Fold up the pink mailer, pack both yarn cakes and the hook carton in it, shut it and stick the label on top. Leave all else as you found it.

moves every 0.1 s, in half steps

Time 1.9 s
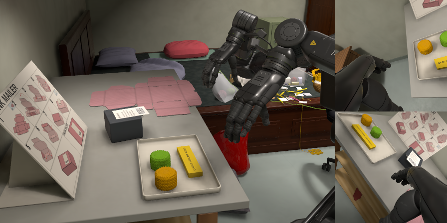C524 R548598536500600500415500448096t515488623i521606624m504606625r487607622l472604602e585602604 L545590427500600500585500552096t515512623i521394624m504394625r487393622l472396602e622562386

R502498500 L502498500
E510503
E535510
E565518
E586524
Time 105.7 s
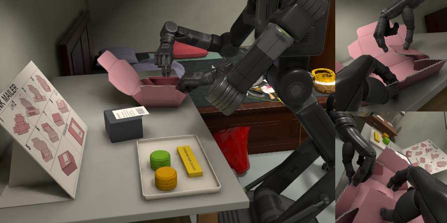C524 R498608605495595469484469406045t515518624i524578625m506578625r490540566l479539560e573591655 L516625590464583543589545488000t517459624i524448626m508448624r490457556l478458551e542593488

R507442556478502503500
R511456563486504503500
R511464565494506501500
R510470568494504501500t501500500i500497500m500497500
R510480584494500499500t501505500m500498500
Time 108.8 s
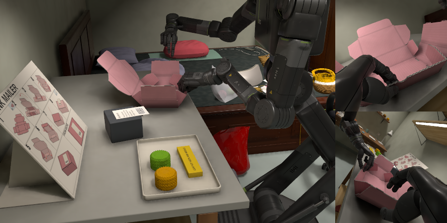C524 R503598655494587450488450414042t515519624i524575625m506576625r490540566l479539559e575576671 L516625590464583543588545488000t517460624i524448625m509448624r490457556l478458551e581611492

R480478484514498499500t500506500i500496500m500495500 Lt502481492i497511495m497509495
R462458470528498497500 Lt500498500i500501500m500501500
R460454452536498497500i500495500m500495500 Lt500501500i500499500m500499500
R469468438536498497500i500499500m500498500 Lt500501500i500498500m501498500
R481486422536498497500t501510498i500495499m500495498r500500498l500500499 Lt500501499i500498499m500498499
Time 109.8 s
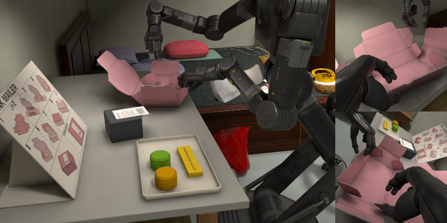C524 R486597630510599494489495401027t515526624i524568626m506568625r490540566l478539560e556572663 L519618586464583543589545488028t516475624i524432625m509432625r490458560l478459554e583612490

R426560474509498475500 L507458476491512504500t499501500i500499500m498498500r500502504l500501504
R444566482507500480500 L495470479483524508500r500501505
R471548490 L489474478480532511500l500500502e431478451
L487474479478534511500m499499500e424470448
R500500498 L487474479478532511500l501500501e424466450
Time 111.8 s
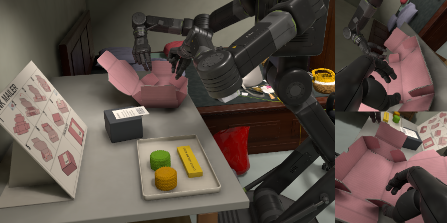C524 R477608628521598498489501401028t515526624i524569626m506568625r490540566l478539560e542568651 L507601567463591517512523403028t515475624i524432625m506431625r490460566l479461559e533567457

L500562498
L501528498
L502502500500500500500
hold
hold
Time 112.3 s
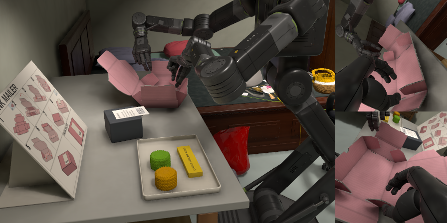C524 R477608628521598498489501401028t515526624i524569626m506568625r490540566l478539560e542568651 L507606567462591517511522403028t515475624i524432625m506431625r490460566l479461559e535570457

hold
hold
R503496497
hold
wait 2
R506514499 L497516503500500502500
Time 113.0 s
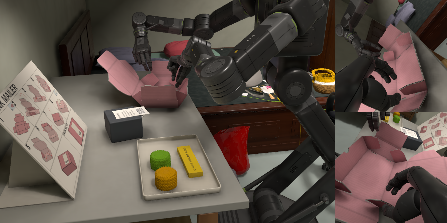C524 R477608627521598498489501401028t515526624i524569626m506568625r490540566l478539560e542569651 L507606567462591517511523403028t515475624i524432625m506431625r490460566l479461559e535570457

R510530498 L489534505
R512540497 L483548506499500504500
R512538497500498500500 L483546506
R510538498 L483546508501500506500
R510536498 L485542506501500506500
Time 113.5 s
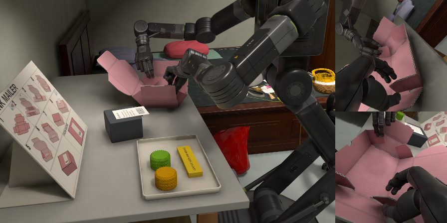C524 R479618627521598498489500401028t515526624i524569626m506568625r490540566l478539560e544572651 L502618569459590517511523403028t515475624i524432625m506431625r490460566l479461559e537575460

R508524498 L490528502
R504508499502500500500
hold
R501496498t500503500i500496500m500497500 Lt500497500i499503500m500503500
Rt500505500i500494500m500495500 Lt500495500i499505500m500505500
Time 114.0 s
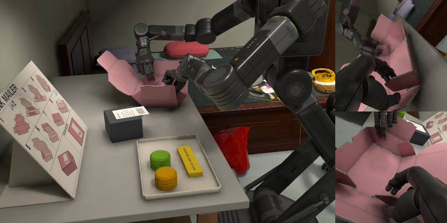C524 R480620627522598499490501401025t515527624i524567626m506567625r490540566l478539560e544573650 L501621569458589517510523403025t515473624i524433625m506433625r490460566l479461559e538577461

Ri500494500m500495500 Li500505500
Rt500504500i500494500m500495500 Lt500496500i500505500m500505500
Rt500504500i500494500m500495500 Lt500496500i500505500m500505500
Rt500504500i500493500m500495500 Lt500496500i500505500m500505500
Rt500504500i500493500m500495500 Lt500496500i500505500m500505500
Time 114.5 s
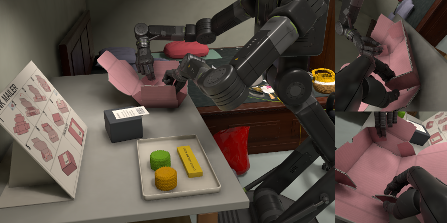C524 R480620627522598499490501401009t515534624i524557626m506559626r490540566l478539560e544573650 L501621569458589517510523403010t515467624i524441626m506441625r490460566l479461559e538577461

Rt500504500i500493499m500495500 Lt500496500i500505500m500505500
Rt500504500m500495500 Lt500496500i500506500m500505500
Rt500504500m500494500 Lt500496500i500506500m500505500
Rt500501500m500499500 Lt500496500m500505500
Rt501506498i499497499m500498498r500500499l501500499 Lt500497499i499502499m500501499
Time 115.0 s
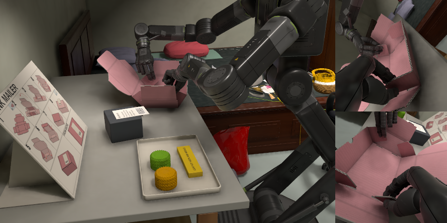C524 R480620627522598499490501401001t515536625i524551625m506554626r490540566l478539560e544573650 L501620569458589517510523403001t515463625i524448626m506447626r490460566l479461559e538577461

Rt501511496i499495498m500496496r500500497l501500497 Lt501492497i499503498m500503498r500500499l500500499
Rt502513495i498494498m499494496 Lt501488495i499505497m500505496r500500497l500500497
Rr500500497l501500497 Lt501488496
Ri498494498r500500497 Lt501488496i498506498m499506497r500500497l501500497
Rr500500497l500500498 Lr500500497
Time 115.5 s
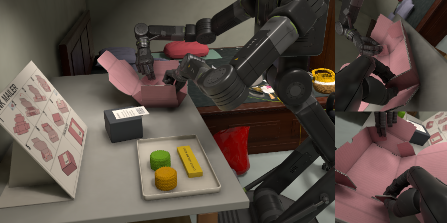C524 R480620627522598499490501401000t515538624i523551625m506554625r490540562l479539556e544573650 L501621569458589517510523403000t515461624i524448625m506447625r490460562l479461556e538577461

Rr500500497l500500498 Ll501499498
L502498500r500500497l500500498
Rm500494498r500501497l500501498
Lr500499497l500500498
hold
Rt501512496r499501498l500501498
Lr499499499l500499499
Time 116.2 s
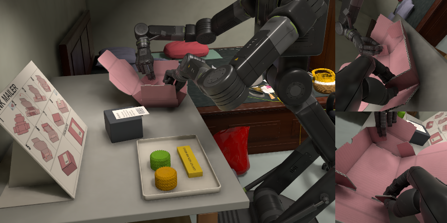C524 R480620627522598499490501401000t515538624i523551625m506553625r490541557l478541552e544573650 L501621569458589517510523403000t515461624i523448625m506447625r491459557l479460552e538577461

hold
Ri499494497r500502499
Lr500499499l500499499
hold
R509500496500500508500 L498500499501500494500
R520502491501500522500 L490502502498500482500
R530506487502500534500 L482504504498500474500
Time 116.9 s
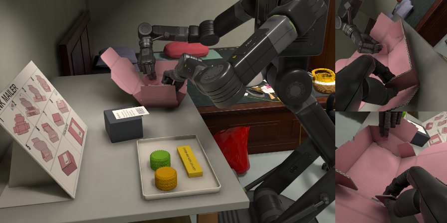C524 R481621626512599500489501401000t515538624i524551625m506552625r490543556l478541551e549576653 L500621569465592516512521403000t515461624i523449625m506447625r490458556l478458551e536575462

R532508486501500541500 L481506507499500469500
R532512488502500541500 L482508504499500469500
R531514493501500539500m500497498 L482508502499500469500
R530516495501500539500e583518536 L482510500497500470500
R528518495501500541500 L484512500497498470500
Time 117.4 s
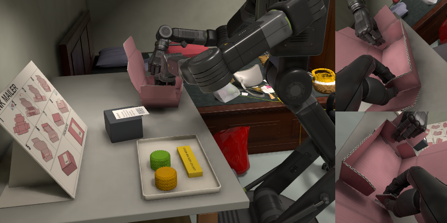C524 R487624625478598502489499401000t515538624i524551625m506551624r490543556l478541551e569584662 L496624571490599514517515403000t515461624i523449625m506446625r490458556l478458551e528567467

R522514497502498533500 L487508499498498476500e482482521
R514508497502498516500 L494504499501500485500
Ri497492497m500498499 L500500498
hold
hold
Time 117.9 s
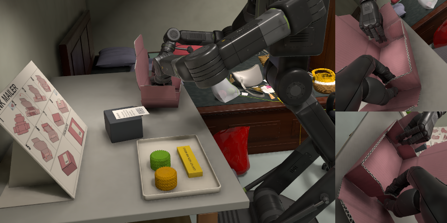C524 R489626624467595503490499401000t515538624i523552625m506552624r490543556l478541551e578585665 L495625571499599514518514403000t514461624i523449625m506446625r490458556l478458551e526564469

R501498498500500500500
hold
R501500498500500502500 L500500498500500498500i500504499m500507497r500499500
R503502497501500506500 L498502499499500488500
R506502499500500508500 L494504499499500478500
R504502499499500506500 L492506500498498474500
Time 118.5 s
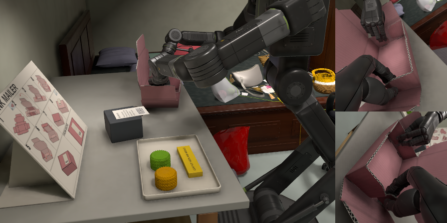C524 R489626624464593503489499401000t515538624i523552625m506552624r490543556l478541551e580585665 L495626571509599513519511403000t515461624i524449626m506446625r490457556l478458551e525565471

L494506499498500476500
R501498498 L498508499499500486500
L500508498
L501512498
Rm500499500 L501514496
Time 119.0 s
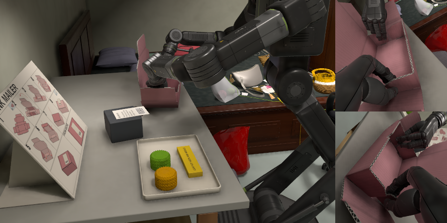C524 R489626624463593502489499401000t515538624i523552625m506552624r490543556l478541551e580585665 L494627571516598512520509402000t514461624i524450625m506446625r490457556l478458551e525566474

hold
hold
Rt500511496 L501512496499498496500
Rt500505499i500496499m500499500
Rt500499500i500501500m500501500
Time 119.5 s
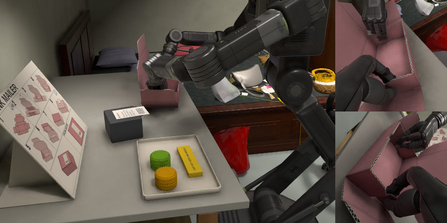C524 R489626624463593502489498401000t515537624i524552626m506552625r490543556l478541551e580586665 L494627571516598513520509402000t514461624i524450625m506446625r490457556l478458551e525566475

Rt500499500 Lt504488496m499508496
Rt500499500i500502500m500502500
Rt500498500i500502500m500503500
Rt500496500i500504500m500504500
Rt500491500i500512500m500511500r500498504l500500503
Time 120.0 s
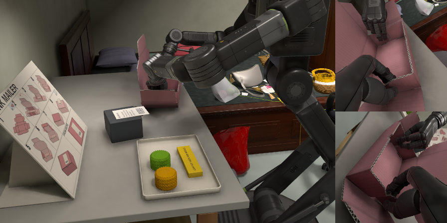C524 R490626624463593502490498401006t514534624i523555626m506556625r490543556l478541551e580586665 L494627571516598513520509402000t514461624i524450625m506446625r490457556l478458551e525566475

Rt500490500i500512500m500512500r500499504l500499503
Rt500494500r500498507l501498506
Rt501498500l500499503
Rr500500504l500500503
Rr500500502l500500502
Rr500500502
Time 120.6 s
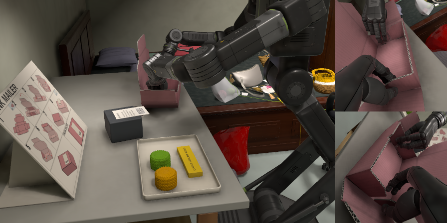C524 R489626624463593502490498401026t515526624i523567626m506568625r490540565l478540558e580585665 L494627571516598513520509402000t514462624i524450625m506446625r490457556l478458551e525566475

hold
Rr500500501l501500501
hold
R508480498
R518454498
R526434498
R528428495t500499500i500502500m500501500l500499501
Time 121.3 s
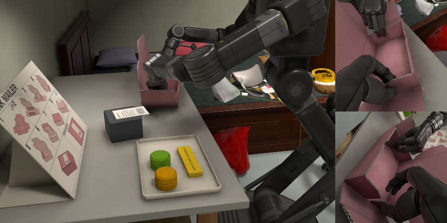C524 R492619624463593502490499401026t515526624i523567626m506568625r490541566l479540559e582583668 L494627571516598513520509402000t514462624i524450625m506446625r490457555l478458551e525566475

R522436505498502490500t500493500i500507500m500507500
R513446520492504477500i500508500m500507500 Lt505488496
R505454530488506468500
R502456533486508466500
R503456530486508466500t500499500
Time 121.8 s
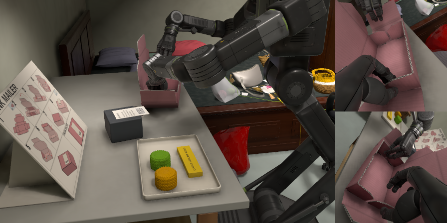C524 R497606629480598497485494401041t515519624i523575626m506575625r490540566l479539560e578576672 L494627571516598512520509402000t515462624i524450625m506446625r490457555l478458551e525566475

R504456532486506466500
R507468546482508476500
R509484566475510490500
R514500583471512501500
R515506589469512507500
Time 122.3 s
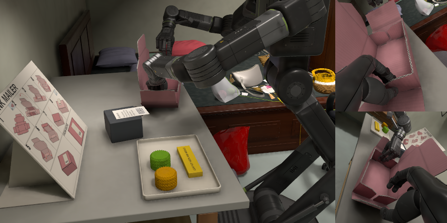C524 R499600642495598479476478405041t515519624i523575626m506575625r490540566l479539560e579573674 L494627571516598513520509402000t515462624i524450625m506446625r490457555l478458551e525566474

R513516587467512510500
R511526582469512509500
R509548572473508506500
R505572563477504506500
R501564539482500504500
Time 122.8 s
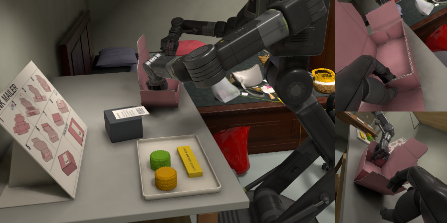C524 R502609661485588456471453416041t515519624i523575626m506575625r490540566l479539560e582576673 L494627571516598512520509402000t515462624i524450625m506446625r490457556l478458551e525566474

R500534516
hold
hold
hold
hold
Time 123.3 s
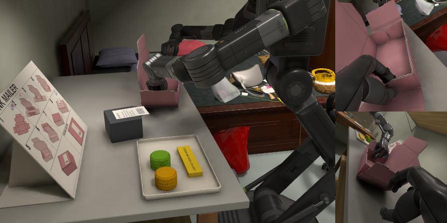C524 R502613663484587452472450418041t515519624i523575626m506575625r490540566l479539560e579577672 L494627571516598512520509402000t515462624i524450625m506446625r490457556l478458551e525566474

hold
R498500499
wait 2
Lt506487496m500508495
hold
R499498496
R498506476499500502500 L502510493499500494500
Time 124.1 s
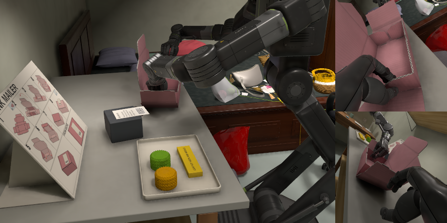C524 R502613663484587453472450418041t515519624i523575626m506575625r490540566l479539560e579577672 L494627571516598512520509402000t515461624i524450625m507446625r490457556l478458551e525566474

R496516448495500503500 L502510493498500492500
R493506428496496501500 L503510495498500490500
R489480420500490500500 L503510495500498490500
R489460418504486499500
R489454418504484499500
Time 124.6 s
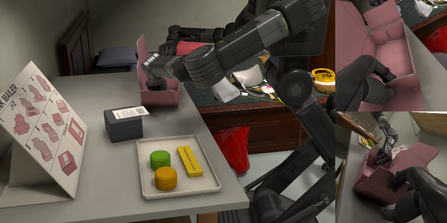C524 R500611645487586451478449416041t515519624i523575626m506575625r490540566l479539560e580582668 L494626571520597513521508403000t515461624i524450626m507446625r490457556l478458551e525566475

R490466424506484499500 L503512495499500494500
R491482426508484498500
R492496430508486498500e479502489
R490498432510486500500m500501501 L503512495
R491512434516486498500
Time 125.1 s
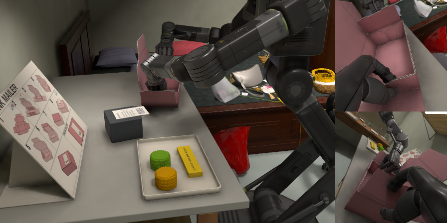C524 R497608628494590457489456411041t515519624i523574625m506575625r490540566l479539560e575582666 L494626571520597512520508402000t515461624i524449626m507446625r490457556l478458550e525566475

R491528438522488499500
R495540454530492497500
R498544474536498497500i501502500m500501500
R499544488538500497500
R501540498534500498500
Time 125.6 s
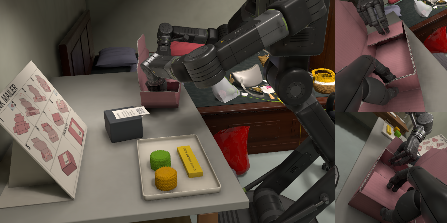C524 R496618621499598483492483402043t515518624i524575625m506576626r490540566l479539560e570583663 L494626571520597512520508402000t515461624i524449626m507446625r490457556l478458551e525566475

R500536498531500499500
R499532496531500499500t500501500i500499500m500499500
R500526498525500502500t500505500i500495500
R500520500519500510500
R500514502514502515500t500502500i499500500m500499500
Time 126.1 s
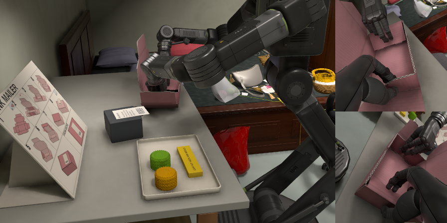C524 R496624622497600502492502400037t515522624i524572625m506575625r490540566l479539560e570582663 L494626571520597512520508402000t515461624i524449626m507446625r490457556l478458551e525566475

R499512504512502516500t500504499i499499500m500497499r500500499l500501498
R499512504512502516500t500504499r500500497l501500497
R497514505512500518500t500505499i500496499m500496499l501500497
R499510502515502519500t500504500r500500497l500500497
R498506500519504518500t500503500i500496500m500497500l500501498 Lt507487495m499508497
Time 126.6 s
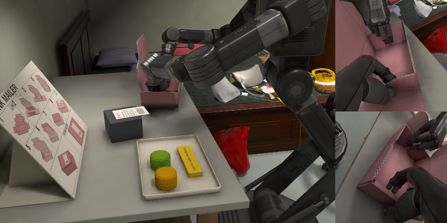C524 R496627623481597515489513401029t515527624i524571625m506571624r490540562l479539556e575583665 L494626571520597512520508402000t515461624i524449626m507446624r490457556l478458551e525566475

R499504496523506519500t500503500i500496500r500501498
R499504494525506519500m500497500l500501499
R499504494525506519500t500504500i499496500m500497500r500501499
R499504496525506519500t500504499r500501498l500501498
R499502496518506514500t500503499i500498500m500499500
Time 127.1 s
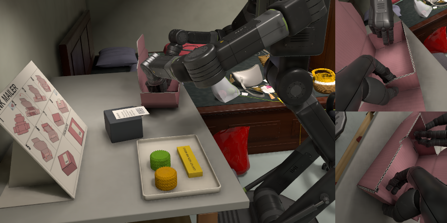C524 R495628623468588535481530407027t515527624i523569625m506569625r490542560l478541554e578584666 L494626571520597512520508402000t516461624i524449626m507447625r490457556l478458551e525566475

R498502499t500502499m500499500
Rt501502500i500499500l501499501
R498502500t501501500m500499500r500499502
Rm500500501l500499502
Rt501501500r500499503l500500502
Rl500500502 L503512495498498499500
Ri500499500r500500502l500500502
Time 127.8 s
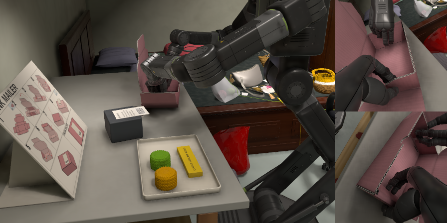C524 R495628623467587536480531407030t515525624i524570626m506570626r490541562l479540556e578584666 L494626571520597512520508402000t516461624i524449626m507447625r490457556l478458551e525566475

Rt500501500m500500499 L503512495498500499500
Rr500500502 L503512495500500498500
Rl501500501
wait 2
Rt501505499i500497499m500498500
R499502502502498500500t502517496i499492498m500493498r500500499l500500499
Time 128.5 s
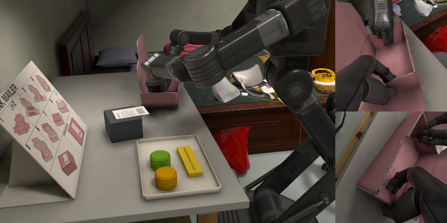C524 R495628623467587537480531407030t515525624i524570625m506570625r490541565l479540558e578584666 L494627571519597512520509402000t516461624i524449626m507447625r490457556l478458551e525566475

R497502505t503528491i498487497m499488496r500500497l500500498
Ri498486496m499487495
R497502505i498485496m499486495r499500497l500500498
Rt503524491i498486496m500486495r499500497l500500498
R498500500t502524491i499488497l500501498
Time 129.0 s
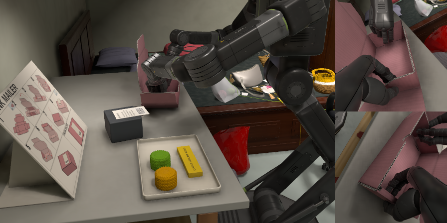C524 R494628625467587537480532407014t516534622i523562624m506563623r490541561l479540555e579583666 L494627571518598512520508402000t516461624i524449626m507447625r490457556l478458551e525566475

Rt502525490i499489497m500490496r500501497l500501498
R498500499t502525489i499490497m499490496l500501498
Rt502525489i499490497m499491497l500501498
R500500498t503526488i499489497m499490497r500501499
Rt503528487i499488496m500489496r500501499 L503512497
Rt504530485i498487495m500487495r500501499
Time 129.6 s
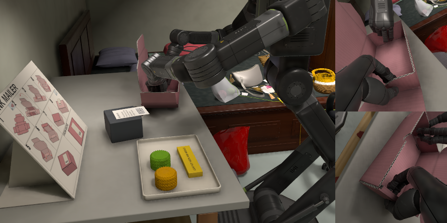C524 R494628625467587537480532407006t515538622i523558624m506559623r490542557l478542552e579583667 L494627571518597512520509402000t516461624i524449626m507447625r490457556l478458550e525566475

R500502498498498499500t504531485i498486495r500501499l500500499
R500502502485494499500
R501500504471488499500
R501500506463484501500
R501502506461484501500
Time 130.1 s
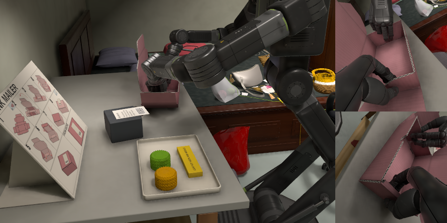C524 R494628626464591521487517402004t516539622i525558625m507558624r490543556l478542551e582581669 L494627571518598512520509403000t516461624i524449626m507446625r490457556l478458550e525566475

R501502504459484501500
R501502504461484501500t502528486i496484493m498486493r500500499
R500508500473490500500
R499516496
R499516496
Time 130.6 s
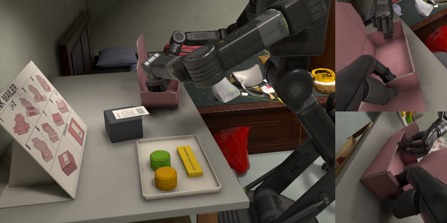C524 R494628626461592495496493400003t516541622i523558625m506559624r490544556l478542551e585582669 L494627571518598512521509403000t516461624i524449626m507446625r490457556l478458550e525566475

hold
hold
R499522496t501521490i498487494m499488493
R499528496t501517492i498489495m499490494
R499534496t502516493i498491496m499492496
